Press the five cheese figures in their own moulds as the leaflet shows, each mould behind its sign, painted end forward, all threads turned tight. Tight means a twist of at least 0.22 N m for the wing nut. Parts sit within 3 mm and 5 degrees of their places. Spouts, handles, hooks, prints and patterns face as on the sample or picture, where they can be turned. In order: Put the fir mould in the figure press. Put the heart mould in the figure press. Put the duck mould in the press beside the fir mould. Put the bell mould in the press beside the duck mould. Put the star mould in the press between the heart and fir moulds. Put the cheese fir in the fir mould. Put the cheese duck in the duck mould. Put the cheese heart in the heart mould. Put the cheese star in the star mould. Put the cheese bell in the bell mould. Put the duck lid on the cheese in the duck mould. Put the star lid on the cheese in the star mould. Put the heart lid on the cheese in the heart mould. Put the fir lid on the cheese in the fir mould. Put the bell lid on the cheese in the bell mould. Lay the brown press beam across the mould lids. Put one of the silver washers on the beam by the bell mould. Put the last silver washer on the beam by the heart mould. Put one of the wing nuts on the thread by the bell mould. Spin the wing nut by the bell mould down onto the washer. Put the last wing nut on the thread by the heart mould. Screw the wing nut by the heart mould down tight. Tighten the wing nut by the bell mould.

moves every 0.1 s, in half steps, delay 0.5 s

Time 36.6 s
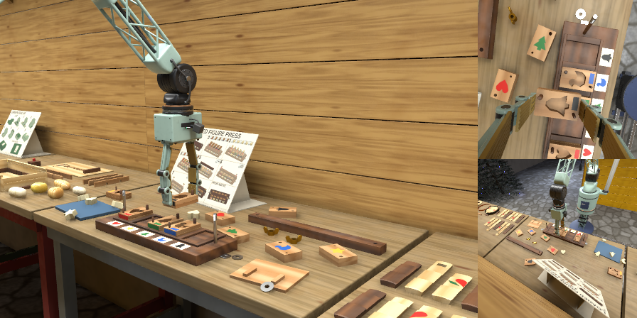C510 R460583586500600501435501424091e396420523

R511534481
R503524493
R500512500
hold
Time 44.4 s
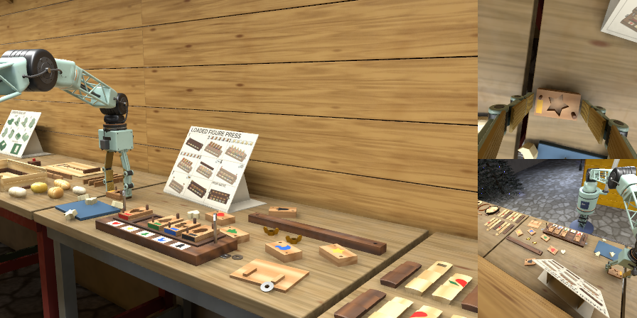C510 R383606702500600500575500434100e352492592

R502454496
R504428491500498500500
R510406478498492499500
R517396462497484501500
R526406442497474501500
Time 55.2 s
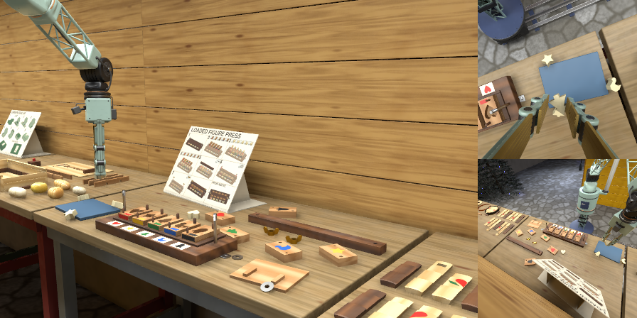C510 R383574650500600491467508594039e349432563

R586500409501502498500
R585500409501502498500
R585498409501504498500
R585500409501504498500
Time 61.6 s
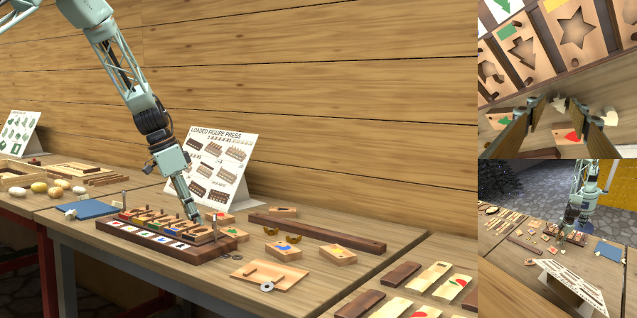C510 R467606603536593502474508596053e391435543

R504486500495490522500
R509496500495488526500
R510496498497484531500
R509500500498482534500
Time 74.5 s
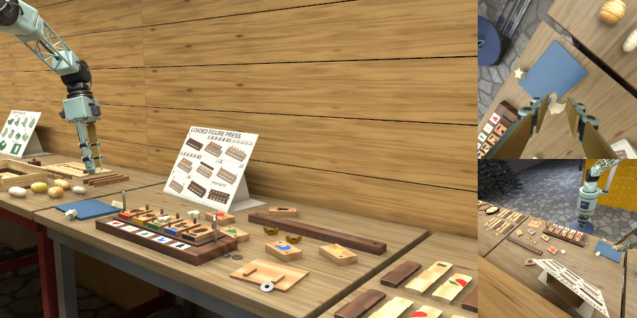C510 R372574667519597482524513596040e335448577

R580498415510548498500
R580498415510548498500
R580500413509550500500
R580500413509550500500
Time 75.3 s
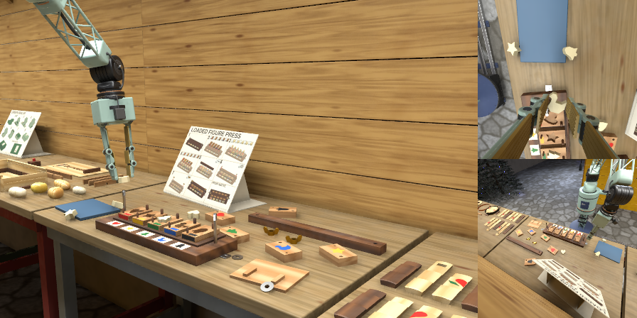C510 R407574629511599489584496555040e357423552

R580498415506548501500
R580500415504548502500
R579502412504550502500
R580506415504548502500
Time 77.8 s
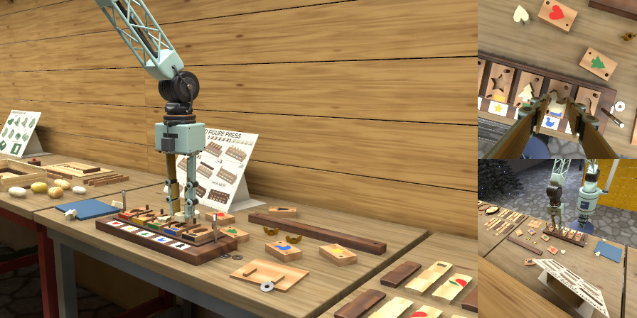C510 R461589571500600500582500443040e399419517

R500506500
hold
hold
hold
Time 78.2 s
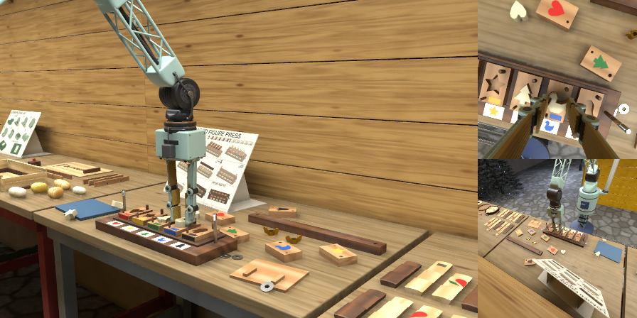C510 R461593571500600500583500443040e401422519

R500500500500500500514
hold
hold
hold
R500494500
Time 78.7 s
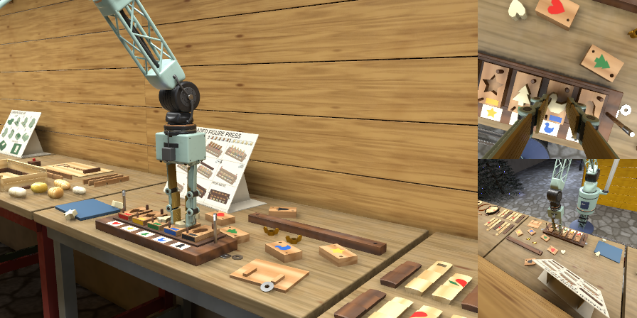C510 R461595571500600500582500443040e402422519

R500482500
R500468511500502500500
R501460533500508500500
R504464565500514500500
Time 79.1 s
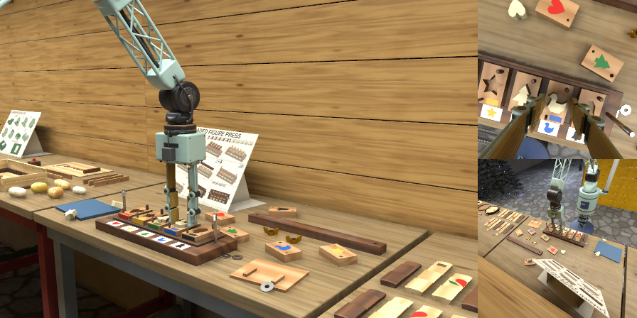C510 R461595571500600500582500443054e402422519

R506476595500522500500
R507488613500526500500
R505496621500526500500
R505500621500526500500
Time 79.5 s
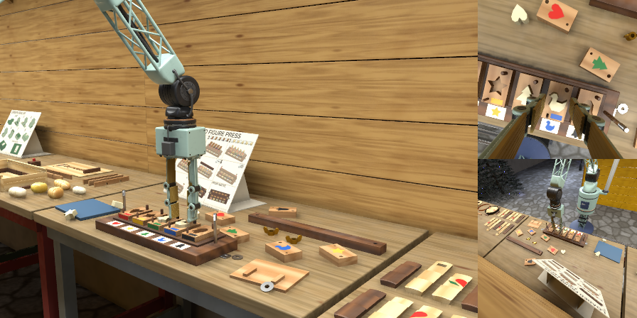C510 R461590573500600500582500442054e400421518

R505506621503528499500
R507516617503526497500
R506528610503524497500
R505542592504520500500
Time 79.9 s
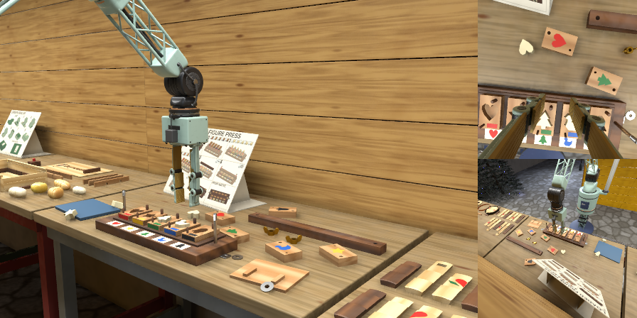C510 R463585593500600499571500429054e398425526

R505552563505514498500
R503548537505508498500
R500536515
R501522503
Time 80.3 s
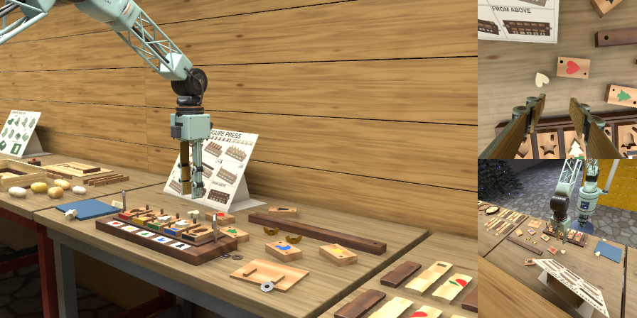C510 R464586619500600498555499417054e398439541

hold
hold
hold
hold
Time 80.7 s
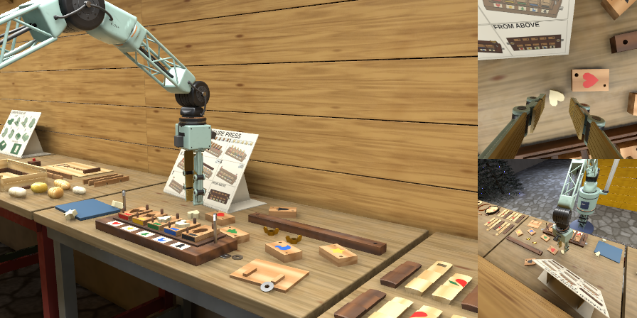C510 R464596631499600498547499412054e400454551

R502516501
R500532500
R500538500
R500530500
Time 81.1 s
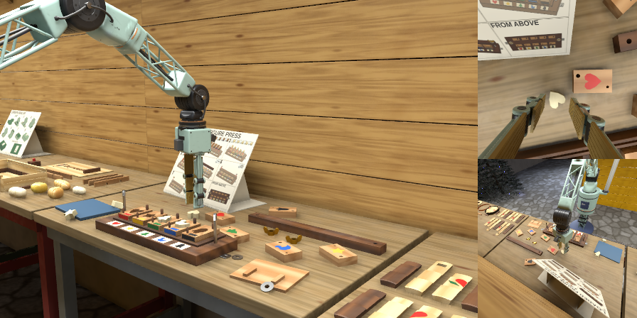C510 R464598631500600500547500412054e400454551

R500514500
hold
R500498500
hold
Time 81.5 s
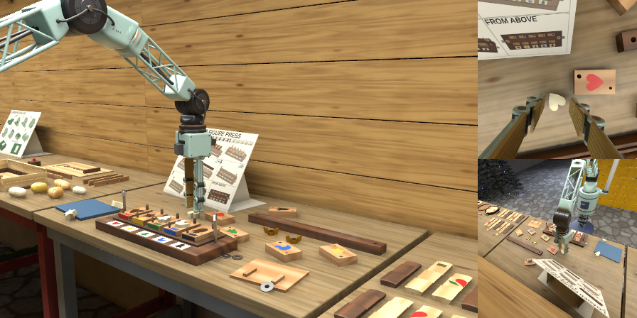C510 R464602631500600500547500412054e401456552

hold
hold
R500500500500500500483
R500500500
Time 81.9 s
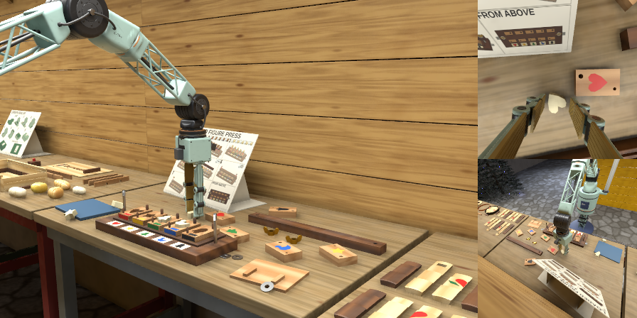C510 R464605631500600500547500412054e402458553

hold
hold
hold
hold
R500494500
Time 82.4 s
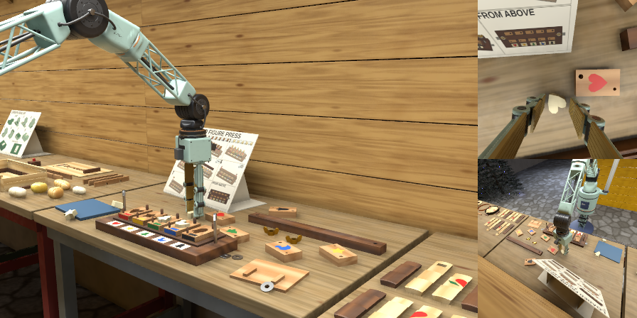C510 R464605631500600500547500412054e402458553

R500480500500498500500
R495460498500490500500
R487438494500478500500
R477430488500460500500
R466436483500442500500
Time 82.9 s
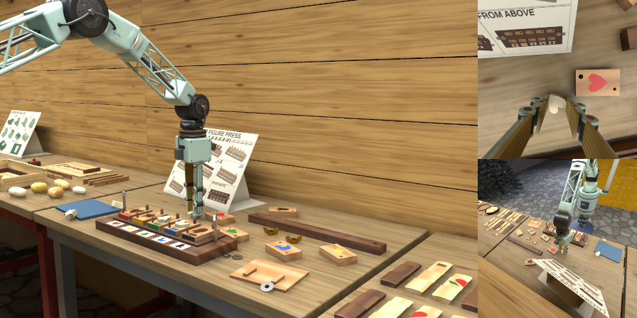C510 R464605631500600500547500412039e402458553

R461454480497432501500
R458468481497428501500
R458478481497426501500
R457482479497426501500
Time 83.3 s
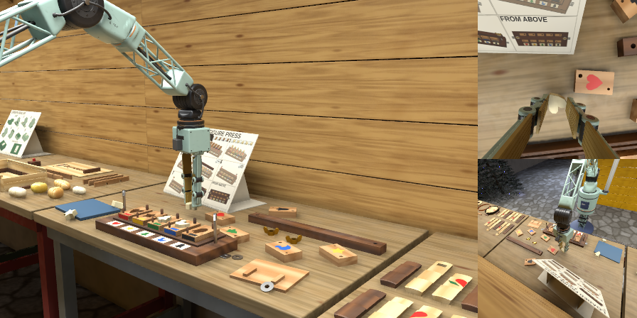C510 R463595630500600501558500418039e399453551

R459488479497428501500
R461494480499428502500
R459496479497428503500
R459496479497428501500
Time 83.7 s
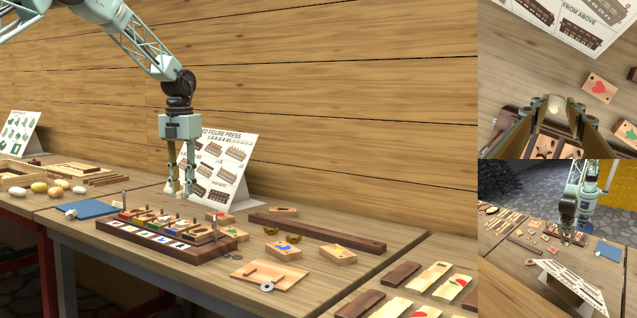C510 R454586626501600501591500458039e393440546

R458498481499428502500
R459498479499428502500
R460500482497426501500
R456500480497426501500
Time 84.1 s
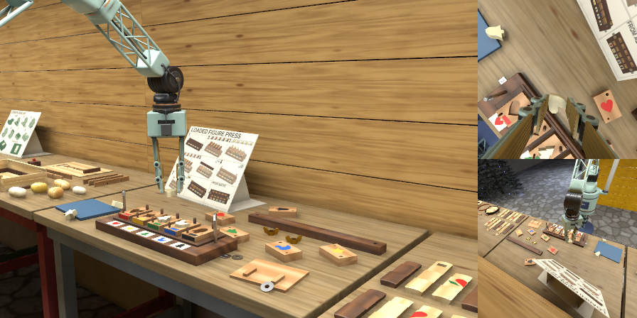C510 R445583621501600501599499513039e387432543

R459502479499428502500
R461502478499430502500
R462502481499432502500
R463506484497438501500
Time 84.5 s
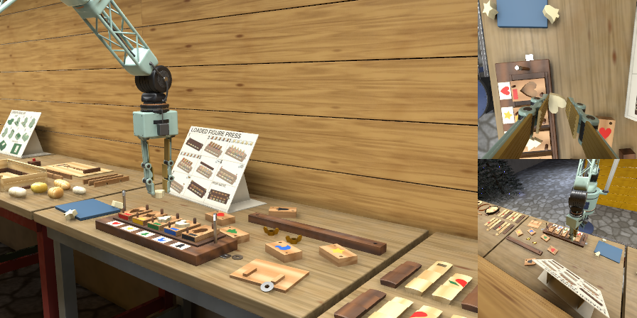C510 R436583617501600501577499563039e382426541

R471506487497450501500
R476506489499460502500
R484510491499472502500
R491508496499484502500
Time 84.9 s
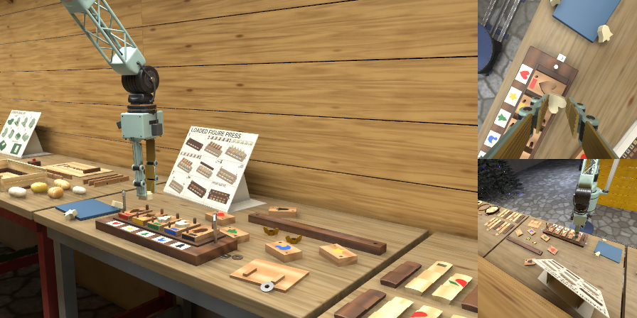C510 R427583613501600501533499594039e377421539

R496508498499492502500
hold
hold
hold
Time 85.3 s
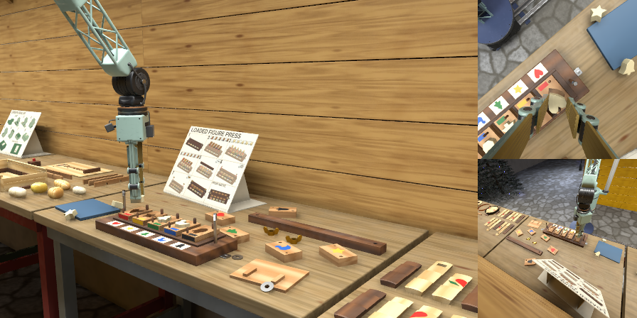C510 R421585610501600501497499600039e374418538

R500510500
R500520500
R500526500
R500522500
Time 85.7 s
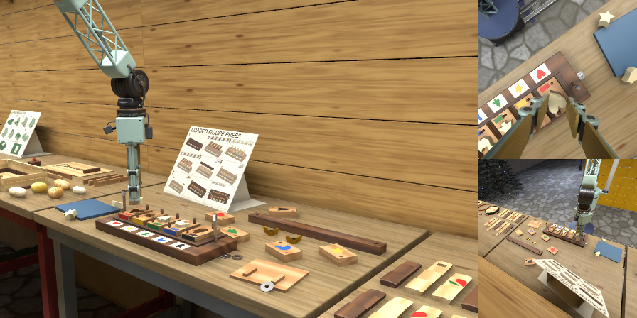C510 R420586610500600500491500600039e374419539

R500520500
R500518500
R500516500
R500514500
R500510500
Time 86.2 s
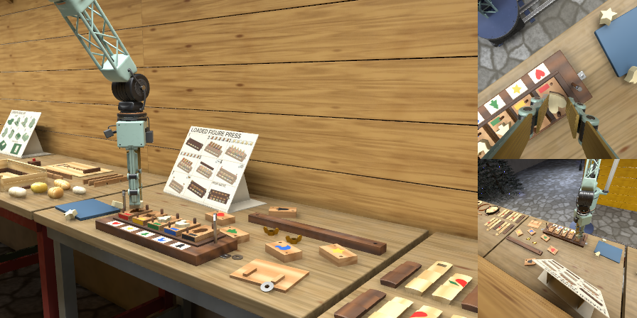C510 R420590610500600500491500600039e375421540

hold
hold
R500500500500500500508
hold
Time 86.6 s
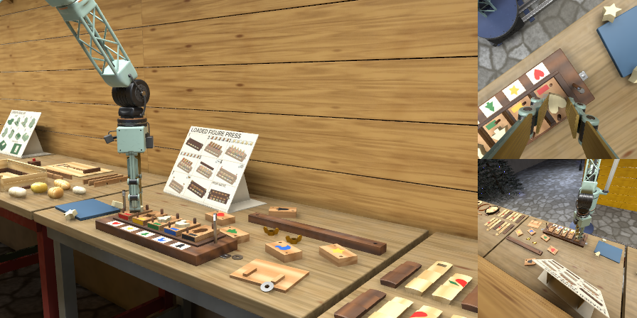C510 R420594610500600500491500600039e376423542

hold
hold
R500492500
R500478500
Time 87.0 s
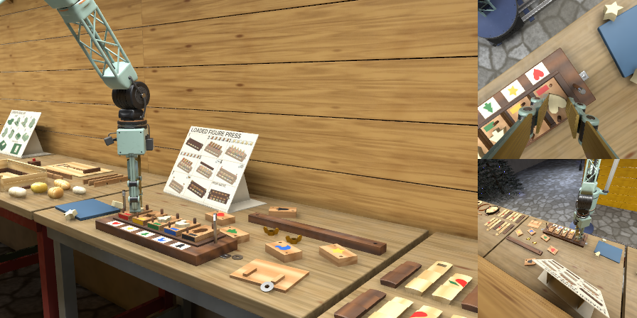C510 R420595610500600500491500600039e377424542

R493452501501500498500
R482424505
R458410512504498495500
R427418520509496491500
